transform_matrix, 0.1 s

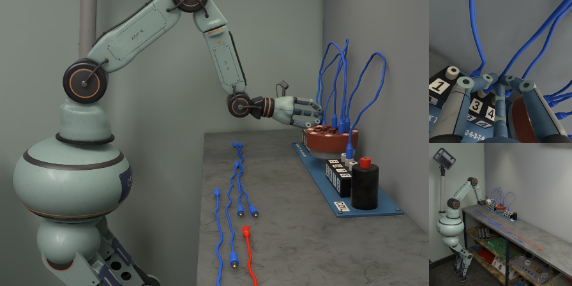R 652 75 121, 98 4 -20, 7 -98 16, 2, tips 0 -14 145, 3 4 145, -7 3 142. Base. Camera 331 -1387 432, 0 97 -25, 100 -1 -5
matrix: 0.189 0.074 0.979 0.652 0.168 -0.985 0.042 0.075 0.967 0.157 -0.199 0.121; gripper: 0.002; thumb: 0.000 -0.014 0.145; index: 0.003 0.004 0.145; middle: -0.007 0.003 0.142
base: 0.000 0.000 0.000

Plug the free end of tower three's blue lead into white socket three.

matrix: 0.193 0.074 0.978 0.647 0.169 -0.985 0.041 0.074 0.967 0.157 -0.203 0.121; gripper: 0.028; thumb: 0.000 -0.022 0.146; index: 0.021 0.012 0.146; middle: -0.020 0.011 0.147
